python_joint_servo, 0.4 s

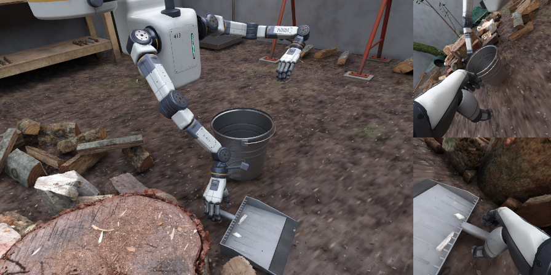R joints 50 11 -113 35 40 -56 146, 484 -232 53, 17 5 -98, 25 -97 0, 60, tips 15 9 124, 21 84 125, 4 84 126, -13 85 122, -19 38 92. L joints 26 73 -19 64 114 -103 -104, 336 420 359, -1 -11 -99, 0 99 -11, 60, tips 14 -9 124, 21 -84 125, 4 -85 126, -12 -85 122, -28 -87 109. Torso joints 20. Camera 955 -737 849, -60 58 -55, 72 69 -7
right.servo_j([0.866, 0.200, -1.979, 0.619, 0.695, -0.978, 2.545])
right.gripper.move(0.060)
right.move_thumb(0.015, 0.009, 0.124)
right.move_index(0.021, 0.084, 0.125)
right.move_middle(0.004, 0.084, 0.126)
right.move_ring(-0.013, 0.085, 0.122)
right.move_little(-0.019, 0.038, 0.092)
left.servo_j([0.445, 1.266, -0.334, 1.112, 1.990, -1.804, -1.821])
left.gripper.move(0.060)
left.move_thumb(0.014, -0.009, 0.124)
left.move_index(0.021, -0.084, 0.125)
left.move_middle(0.004, -0.085, 0.126)
left.move_ring(-0.012, -0.085, 0.122)
left.move_little(-0.028, -0.087, 0.109)
torso.move(0.020)

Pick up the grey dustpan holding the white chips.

right.servo_j([0.849, 0.178, -1.975, 0.569, 0.697, -0.957, 2.532])
right.move_thumb(0.016, 0.009, 0.124)
right.move_index(0.022, 0.084, 0.126)
right.move_middle(0.004, 0.084, 0.125)
